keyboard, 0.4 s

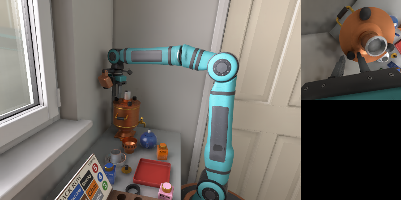R -175 304 1007, 0 100 0, 77 0 -63, 34. Camera 558, 2 30 95, 100 -8 0

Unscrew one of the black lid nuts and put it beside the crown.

> f7
